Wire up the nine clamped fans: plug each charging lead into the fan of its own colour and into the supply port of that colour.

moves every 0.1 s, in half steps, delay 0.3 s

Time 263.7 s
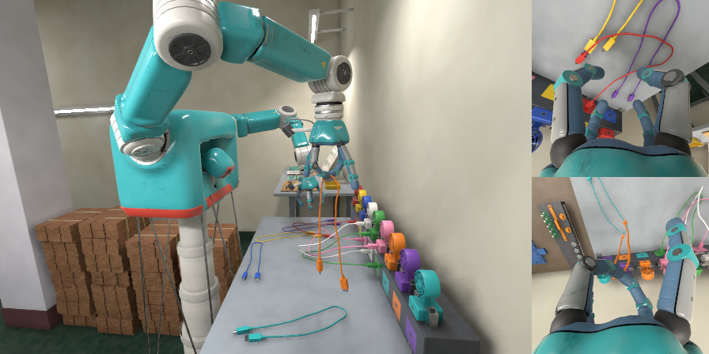C511 R530530392499600501587500549000t500497609i575500622m500504609r425500622e470463354 L541585522513599508404511524060t500537623i536500623m500463624r464500623e522493578

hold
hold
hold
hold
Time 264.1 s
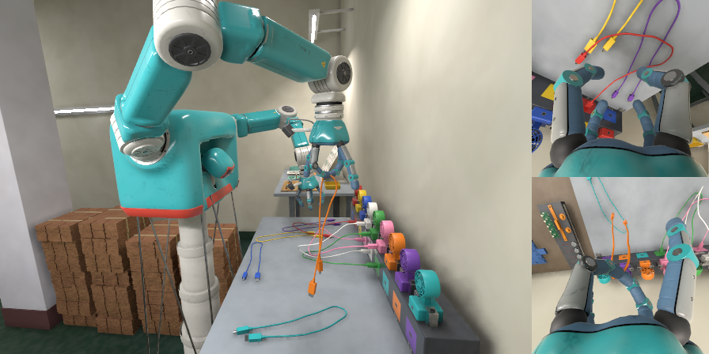C511 R530530392499600501587500549000t500497609i575500622m500504609r425500622e470463354 L541585522513599508404511524060t500537623i536500623m500463624r464500623e522493578

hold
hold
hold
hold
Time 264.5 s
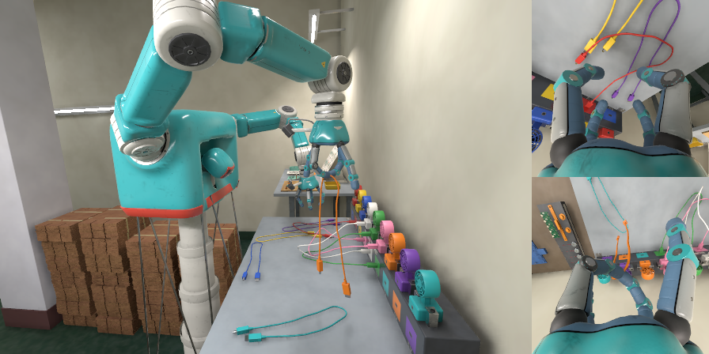C511 R530530392499600501587500549000t500497609i575500622m500504609r425500622e470463354 L541585522513599508404511524060t500537623i536500623m500463624r464500623e522493578

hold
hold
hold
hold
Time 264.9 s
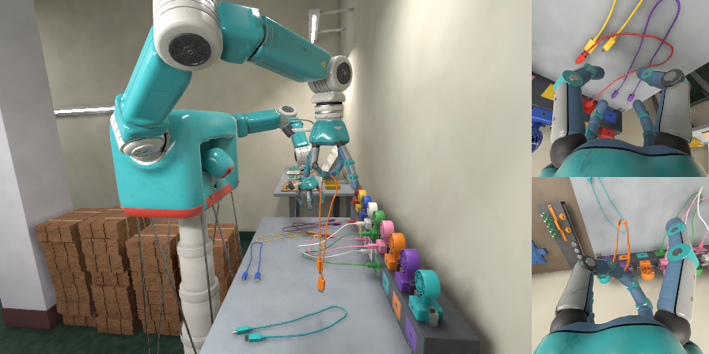C511 R530530392499600501587500549000t500497609i575500622m500504609r425500622e470463354 L541585522513599508404511524060t500537623i536500623m500463624r464500623e522493578

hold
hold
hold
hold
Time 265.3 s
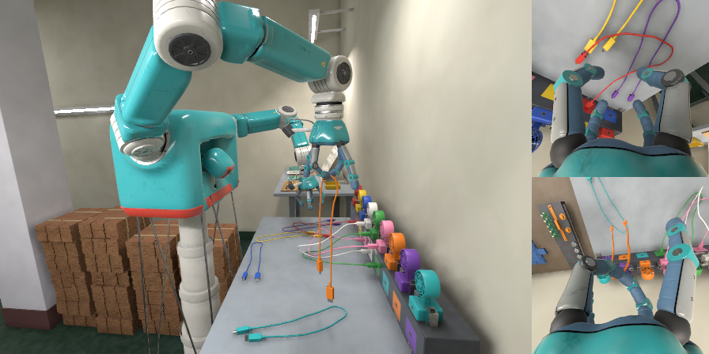C511 R530530392499600501587500549000t500497609i575500622m500504609r425500622e470463354 L541585522513599508404511524060t500537623i536500623m500463624r464500623e522493578

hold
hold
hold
R507502525500504500500
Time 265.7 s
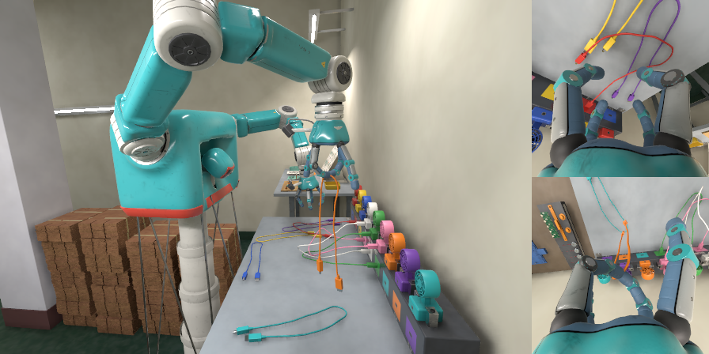C511 R530530392499600501587500549000t500497609i575500622m500504609r425500622e470463354 L541585522513599508404511524060t500537623i536500623m500463624r464500623e522493578

R518510548500508500500e533498534
R521518552500512500500e535498538
R518526546500514498500
R512540545500516498500
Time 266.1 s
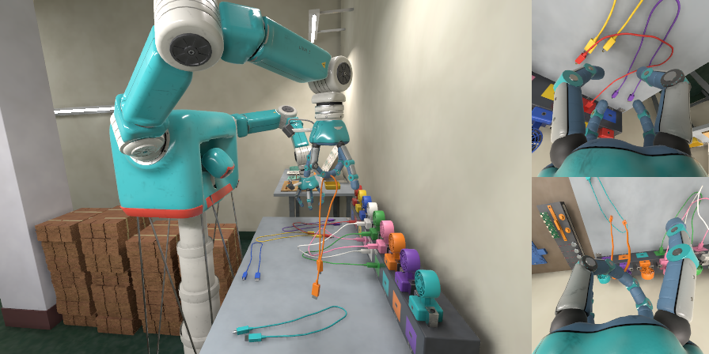C511 R532531395499600501588500548000t500497609i575500622m500504609r425500622e474463358 L541584522513599508404511524060t500537623i536500623m500463624r464500623e522493578

R506550550500518500500
R498552561500518500500
R486550564500518500500
R468552551500520500500e520506528
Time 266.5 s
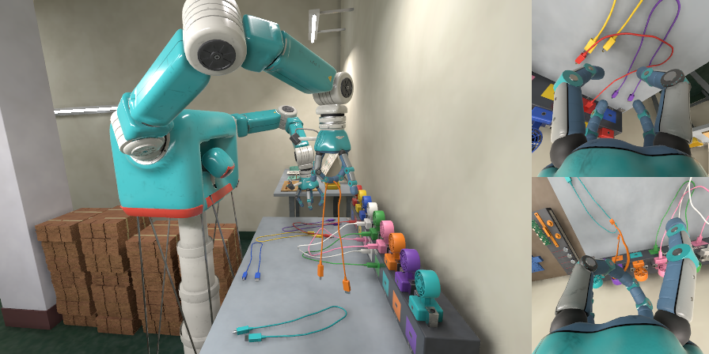C511 R535537404500600500592500539000t500497609i575500622m500504609r425500622e479464363 L541585522513599508404511524060t500537623i536500623m500463624r464500623e522493578

R450558535500520500500e510502517
R433562527500520498500
R420564522500520498500
R406558518500520500500
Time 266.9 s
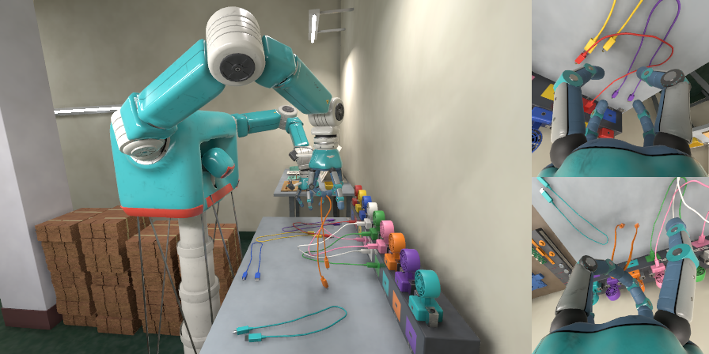C511 R532551417499600500597501523000t500497609i575500622m500504609r425500622e486467371 L541585522513599508403511524060t500537623i536500623m500463624r464500623e522493578

R395552518500520502500e502490512
R395552516500520500500
R403560513500520500500
R425576514500520500500
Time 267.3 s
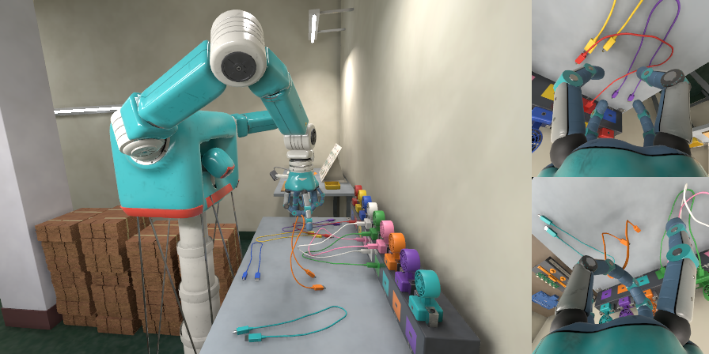C511 R516563422500600500599500511000t500497609i575500622m500504609r425500622e487467372 L541585522513599508404511524060t500537623i536500623m500463624r464500623e522493578

R445590515500518500500
R452596516500516500500
R451594512500514500500
R450582506500512500500
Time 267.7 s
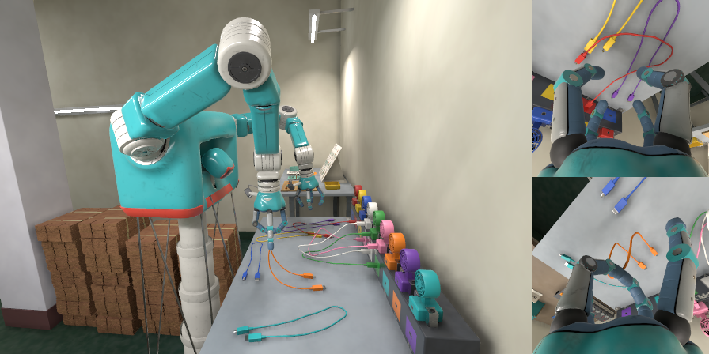C511 R495580425500600500600500495000t500497609i575500622m500504609r425500622e493474380 L541585522513599508404511524060t500537623i536500623m500463624r464500623e522493578

R452566502502508500500
R458552499
R465540496500502498500
R471528498
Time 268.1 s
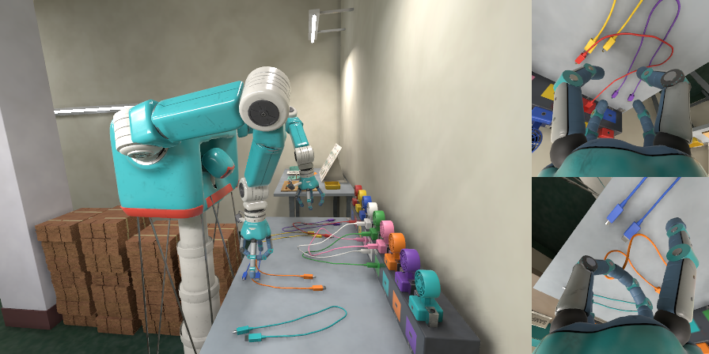C511 R486598427499600500599501486000t500497609i575500622m500504609r425500622e498490382 L541585522513599508404511524060t500537623i536500623m500463624r464500623e522493578

R476518499m500472465
R486508500t500511487i505500497m500480478r495500497
Rt500494498i512500494m500501495r488500494
Rt500480502i519500488m500519502r485500491
